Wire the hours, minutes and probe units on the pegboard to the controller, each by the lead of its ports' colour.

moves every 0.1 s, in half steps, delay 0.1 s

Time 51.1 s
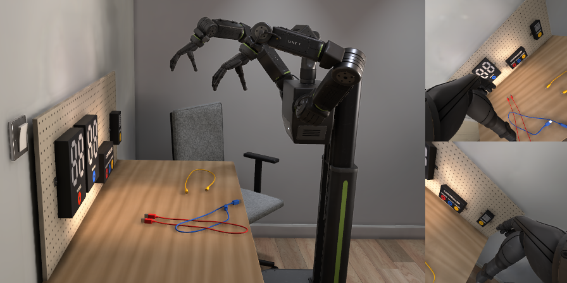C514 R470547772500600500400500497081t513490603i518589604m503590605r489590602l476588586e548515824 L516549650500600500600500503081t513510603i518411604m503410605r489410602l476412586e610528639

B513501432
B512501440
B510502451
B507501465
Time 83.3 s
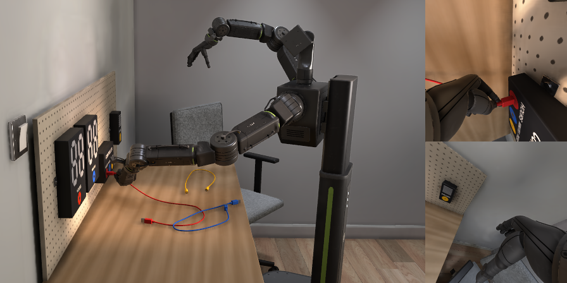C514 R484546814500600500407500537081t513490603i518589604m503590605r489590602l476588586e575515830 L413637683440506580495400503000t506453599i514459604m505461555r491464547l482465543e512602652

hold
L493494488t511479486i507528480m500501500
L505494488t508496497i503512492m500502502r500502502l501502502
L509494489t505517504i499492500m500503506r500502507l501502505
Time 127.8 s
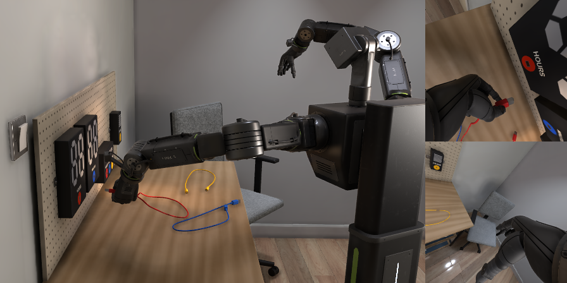C514 R576546743500600500453500588081t513490603i518589604m503590605r489590602l476588586e657515697 L432620587457528586507406534001t514471604i516452605m506462553r491464547l482465543e522565536

L488506463538474496500
L484508465538474498500t503485494i500516493
L476508466534476500500
L472508472528482502500
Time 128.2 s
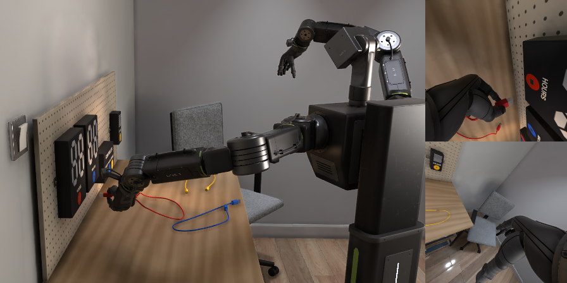C514 R576546743500600500453500588081t513490603i518589604m503590605r489590602l476588586e657515697 L429621581445510583501401512001t515471604i513452605m506462553r491464547l482465543e526573533

L465506478518488501500i503515494
L465504486
L470500492
L480500495
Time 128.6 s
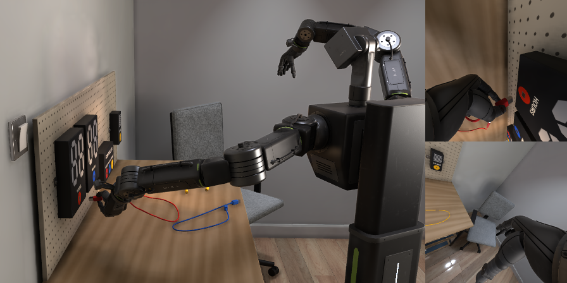C514 R575546743500600500453500588081t513490603i518589604m503590605r489590602l476588586e657515697 L423622577439501579501400502001t516471604i514452605m506462553r491464547l482465543e524580535

R504498498 L490498497
L496498498t500485495
hold
hold
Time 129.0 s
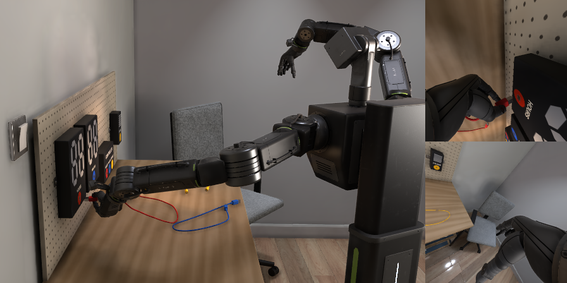C514 R576546743500600500453500588081t513490603i518589604m503590605r489590602l476588586e657515697 L421622577439501579501400502001t516471604i514452605m506462553r491464547l482465543e522581536

hold
hold
hold
L498498498500506500500
L494498498498514500500
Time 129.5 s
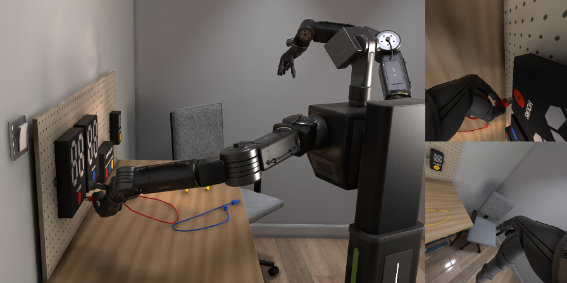C514 R576546743500600500453500588081t513490603i518589604m503590605r489590602l476588586e657515697 L420622577439501579501400502001t515471604i514452605m506462553r491464547l482465543e521581536

L490498495498518500500
L490498497498518500500
L494496498500516502500
L496496498500512502500
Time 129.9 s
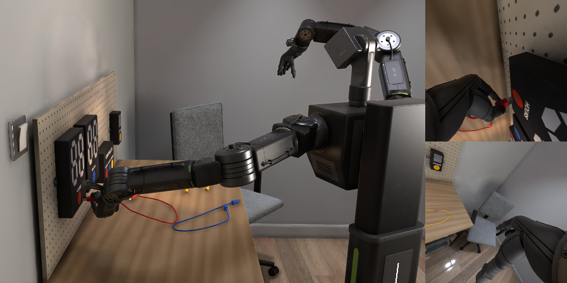C514 R575546743500600500453500588081t513490603i518589604m503590605r489590602l476588586e657515697 L419622577446502584501400503001t515471604i514452605m506462553r491464547l482465543e518582539

L498496498500508502500
hold
hold
hold
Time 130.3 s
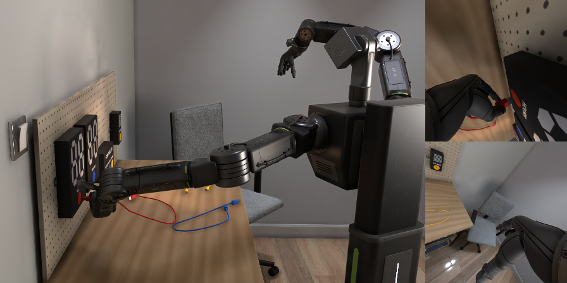C514 R576546743500600500453500588081t513490603i518589604m503590605r489590602l476588586e657515697 L418622577452502587502400503001t515471604i514452605m506462553r491464547l482465543e515583542

L504498498500500500500
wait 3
L500498500500500498500
L500498498502500496500
L498498498
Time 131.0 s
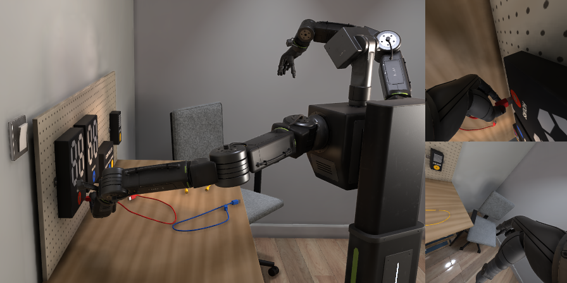C514 R576546743500600500453500588081t513490603i518589604m503590605r489590602l476588586e657515697 L418622577452502588501400503001t515471604i514452605m506462553r491464547l482465543e515583542

L498496498
L496496500
hold
L496498500
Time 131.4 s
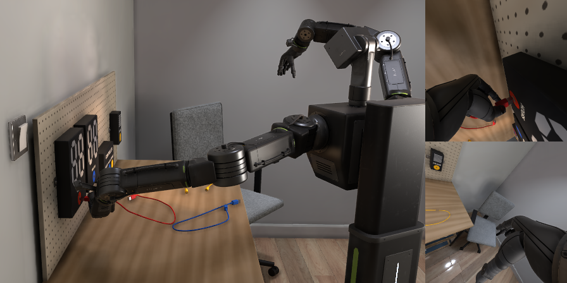C514 R576546743500600500453500588081t513490603i518589604m503590605r489590602l476588586e657515697 L417622576452502588500400502001t515471604i514452605m506462553r491464547l482465543e514583543

hold
L498498500
L498496500
hold
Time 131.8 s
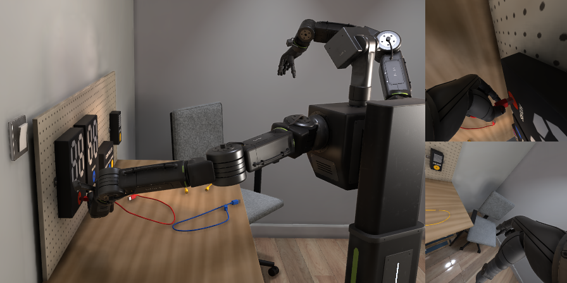C514 R576546743500600500453500588081t513490603i518589604m503590605r489590602l476588586e657515697 L417622576452502588500400502001t514471604i514452605m506462553r491464547l482465543e513583544

hold
hold
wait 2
L502498502
L506498502
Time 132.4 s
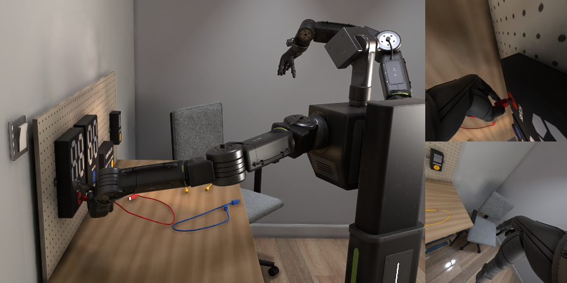C514 R576546743500600500453500588081t513490603i518589604m503590605r489590602l476588586e657515697 L417622576452502588500400502001t513471604i514452605m506462553r491464547l482465543e513583544

L508498500
L510498501
L510498499
L510496499
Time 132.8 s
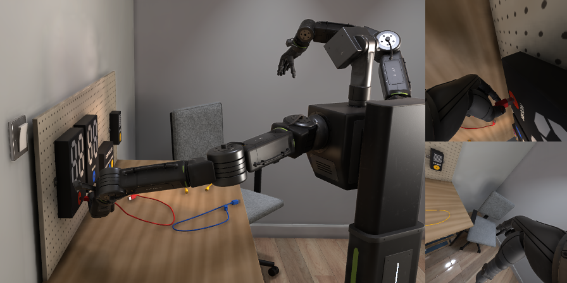C514 R575546744500600500453500588081t513490603i518589604m503590605r489590602l476588586e657515697 L417622577452502588500400502001t514471604i514452605m506462553r491464547l482465543e514583543

hold
hold
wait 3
L502498500502500498500
L502498500502500494500
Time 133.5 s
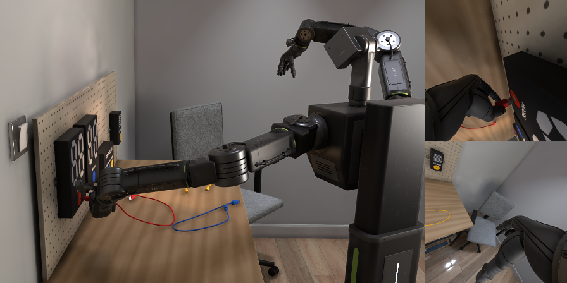C514 R575546743500600500453500588081t513490603i518589604m503590605r489590602l476588586e657515697 L418622576452502588500400502001t514471604i514452605m506462553r491464547l482465543e514583542

L502498500505500490500
L502496500505500490500
L500496500
L500498500
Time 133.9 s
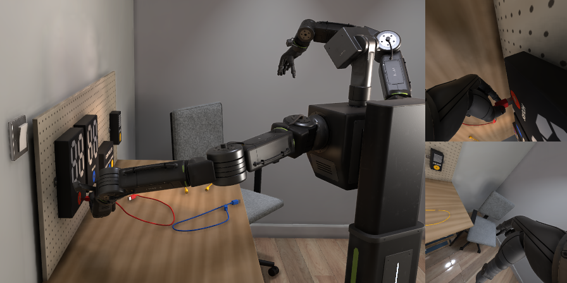C514 R576546743500600500453500588081t513490603i518589604m503590605r489590602l476588586e657515697 L418622577452502588496400500001t514471604i514452605m506462553r491464547l482465543e513583544

L498498498
L496498498
L496498500
L496498500
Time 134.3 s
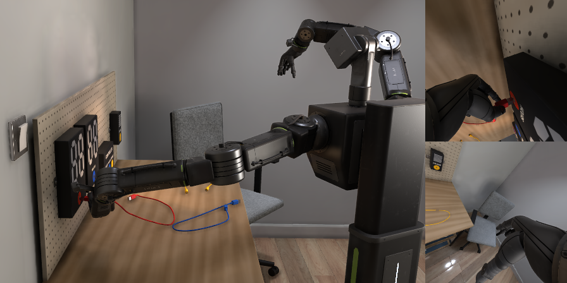C514 R576546743500600500453500588081t513490603i518589604m503590605r489590602l476588586e657515697 L417622576452502588495400499001t514471604i514452605m506462553r491464547l482465543e512583545

hold
L498496500e496508506
hold
hold
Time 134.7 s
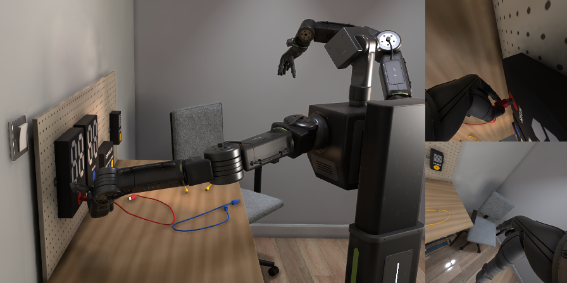C514 R576546743500600500453500588081t513490603i518589604m503590605r489590602l476588586e657515697 L417622576452502588495400500001t513471604i514452605m506462553r491464547l482465543e511583546

hold
hold
hold
L502498502
L506496502
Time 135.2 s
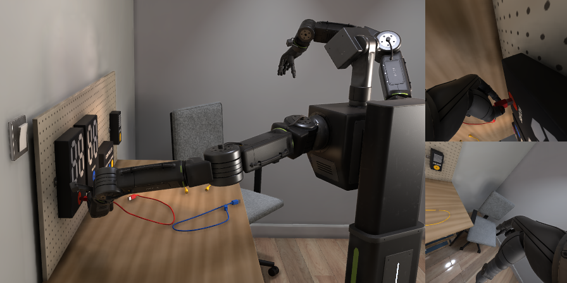C514 R576546743500600500453500588081t513490603i518589604m503590605r489590602l476588586e657515697 L416622576452502588494400500001t513470604i514452605m506462553r491464547l482465543e511584546

L508496500
L510496501
L510498499
hold
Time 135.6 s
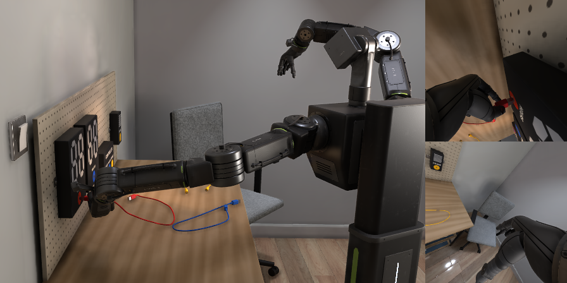C514 R575546743500600500453500588081t513490603i518589604m503590605r489590602l476588586e657515697 L417622577452502588495400500001t514471604i514452605m506462553r491464547l482465543e512584545

L506498498
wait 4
L504498500
L504498502500500498500
hold
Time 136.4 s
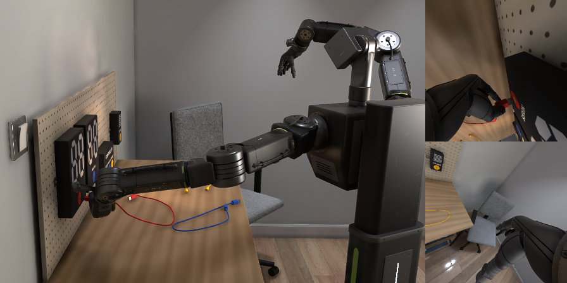C514 R576546743500600500453500588081t513490603i518589604m503590605r489590602l476588586e657515697 L418622577452502588495400499001t514471604i514452605m506462553r491464547l482465543e513584544

L502498502498500498500
hold
L500498500
L498498500
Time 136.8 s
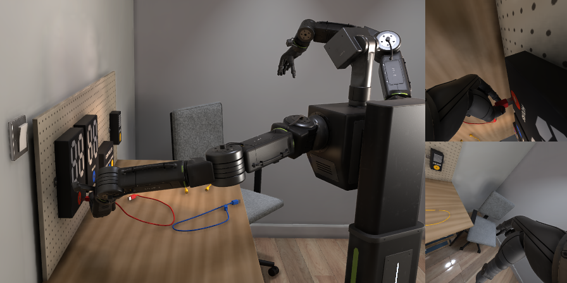C514 R576546743500600500453500588081t513490603i518589604m503590605r489590602l476588586e657515697 L418622577452503588493400500001t514471604i514452605m506462553r491464547l482465543e513583544

L496498500
L496498500
L498498500
L498496498
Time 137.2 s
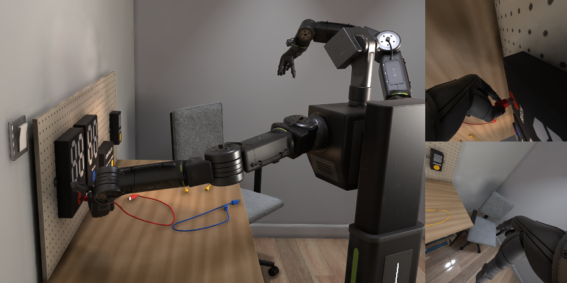C514 R576546743500600500453500588081t513490603i518589604m503590605r489590602l476588586e657515697 L417622577452503588493400500001t513471604i514452605m506462553r491464547l482465543e512584545

hold
hold
Lt504485494
hold
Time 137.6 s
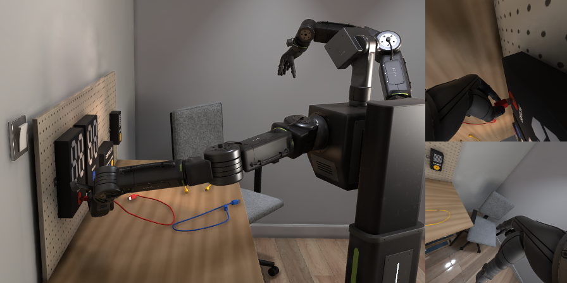C514 R576546743500600500453500588081t513490603i518589604m503590605r489590602l476588586e657515697 L417622577452504588493400500001t513471604i514452605m506462553r491464547l482465543e511583546

hold
hold
L502498500
L504498500
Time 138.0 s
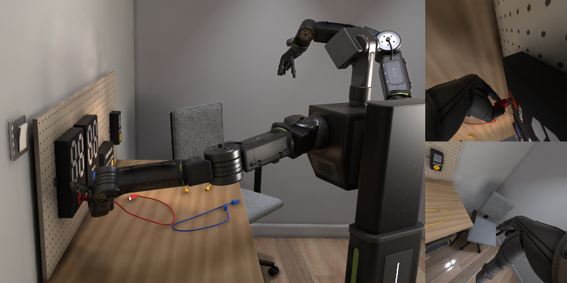C514 R576546743500600500453500588081t513490603i518589604m503590605r489590602l476588586e657515697 L417622577452504588493400500001t513470604i514452605m506462553r491464547l482465543e511583546

L508498498
L510498499
L510498499
L510498501
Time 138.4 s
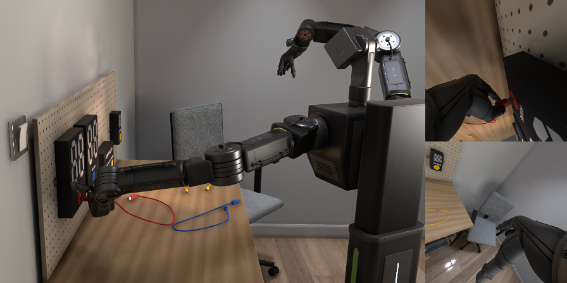C514 R575546743500600500453500588081t513490603i518589604m503590605r489590602l476588586e657515697 L417622577452504588493400500001t514471604i514452605m506462553r491464547l482465543e512583545

hold
hold
hold
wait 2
L502496498502500502500
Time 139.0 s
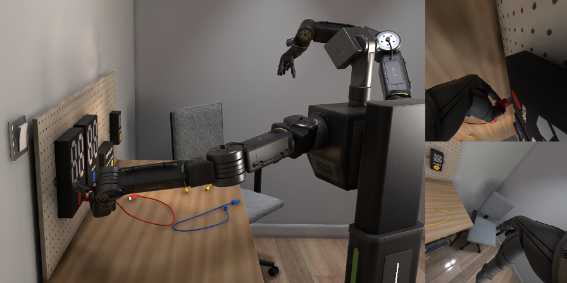C514 R575546743500600500453500588081t513490603i518589604m503590605r489590602l476588586e657515697 L418622577452504588493400500001t515471604i514452605m506462553r491464547l482465543e513583544

L502494496502500504500
L502494494502500506500
L502494494
hold
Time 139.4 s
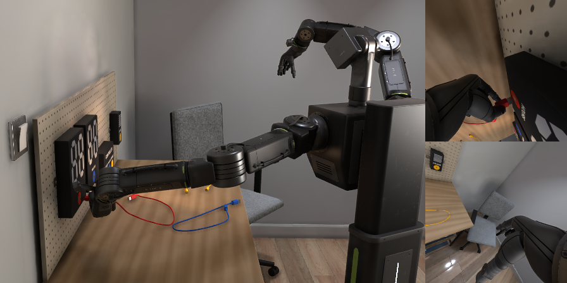C514 R576546743500600500453500588081t513490603i518589604m503590605r489590602l476588586e657515697 L418622576452502588496400500001t515471604i514452605m506462553r491464547l482465543e513584544

L500496498500500502500
L498498498
L496498498
L496498498
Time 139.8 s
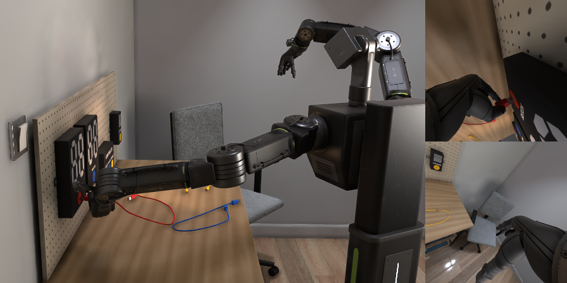C514 R576546743500600500453500588081t513490603i518589604m503590605r489590602l476588586e657515697 L417621576452501588497400500001t515471604i514452605m506462553r491464547l482465543e513584544

L496496500t501485495i502516493
hold
L500498500
hold
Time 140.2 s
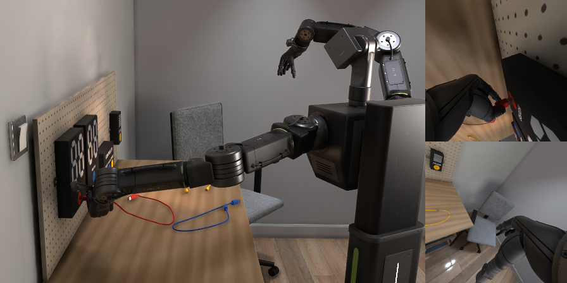C514 R576546743500600500453500588081t513490603i518589604m503590605r489590602l476588586e657515697 L416621576452501588497400500001t514471604i515452605m506462553r491464547l482465543e512584545

hold
hold
hold
L502496500
hold
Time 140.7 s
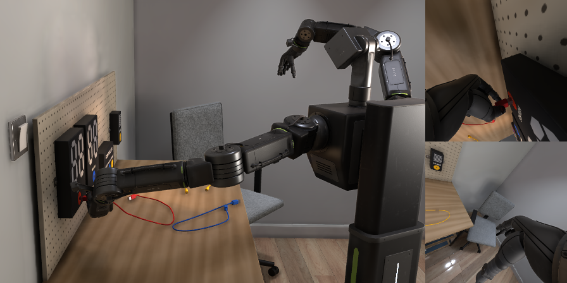C514 R576546743500600500453500588081t513490603i518589604m503590605r489590602l476588586e657515697 L416621576452501588497400500001t514471604i515452605m506462553r491464547l482465543e512584545

hold
L500498502
L498498502
L496498502
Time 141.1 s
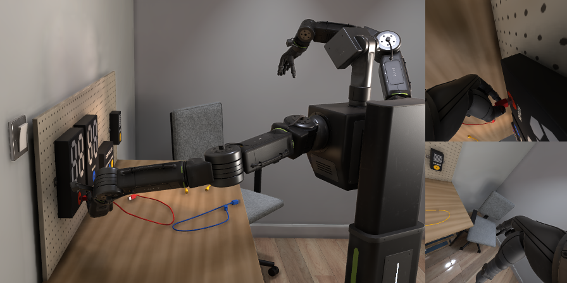C514 R576546743500600500453500588081t513490603i518589604m503590605r489590602l476588586e657515697 L416621576452501588497400500001t514471604i515452605m506462553r491464547l482465543e512584545

L494498502
L494498500t504485494
L494496500
L496496500
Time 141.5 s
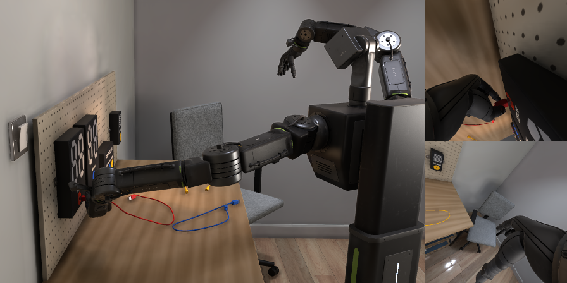C514 R576546743500600500453500588081t513490603i518589604m503590605r489590602l476588586e657515697 L415622576452501588496400500001t514471604i515452605m506462553r491464547l482465543e510584546

hold
hold
hold
hold
hold
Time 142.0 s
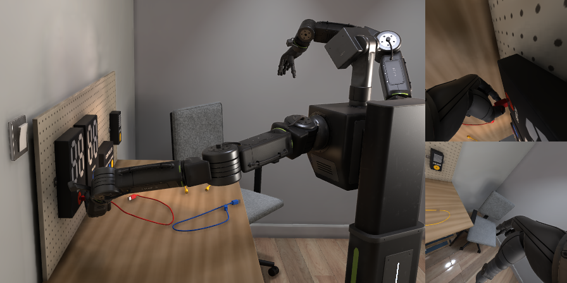C514 R576546743500600500453500588081t513490603i518589604m503590605r489590602l476588586e657515697 L415621576452501588496400500001t514470604i515452605m506462553r491464547l482465543e510584547

hold
Lt502493498i500508497
L502498502t499500500i500501500
Lt500501500i500499500
L504498500t500502500i500499500
L508498498i500498500
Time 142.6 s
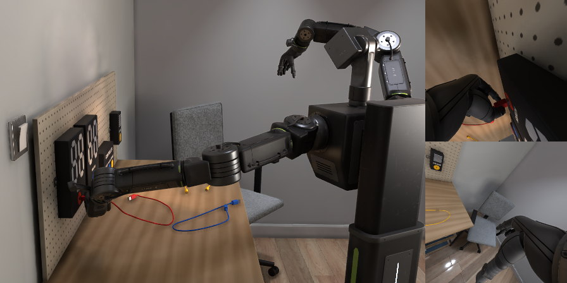C514 R575546743500600500453500588081t513490603i518589604m503590605r489590602l476588586e657515697 L415621576452501588497400500003t513472604i515450606m506462553r491464547l482465543e510584547

L516498497t500502500i500498500
L522498497
L526498498i500498500m500500502r500500501l500500501
L522498497i499498500m500501505r500501503
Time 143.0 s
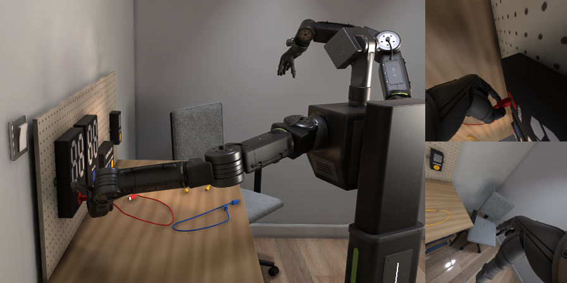C514 R576546743500600500453500588081t513490603i518589604m503590605r489590602l476588586e657515697 L416622576452501588497400500006t513474604i515448606m506462553r491464547l482465543e512584545

L520496497m500502506r500502506l500502504
L514496499500502500500t499501500i498499499m500501506l500501503
L510498499m500500504r500500503l501502503
Li499500500r500499503l501501502
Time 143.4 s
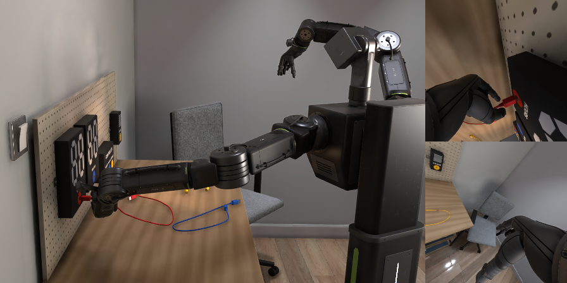C514 R576546743500600500453500588081t513490603i518589604m503590605r489590602l476588586e657515697 L420621576452501588497400500007t513475604i514446605m506464560r491466552l482467547e515584542

Lm500500502r500500502l501501502
hold
Lr500500501l500500501
Lr500500501l500500501
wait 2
L502494498
L502490498
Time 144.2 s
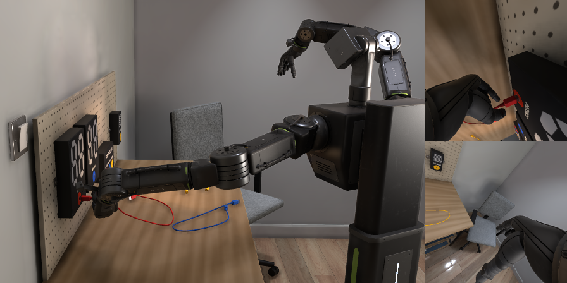C514 R576546743500600500453500588081t513490603i518589604m503590605r489590602l476588586e657515697 L420622576452501588497400500008t512475604i513446606m506464562r492466555l482468549e515584542

L502486498
L500484498
L500484496
L500488496
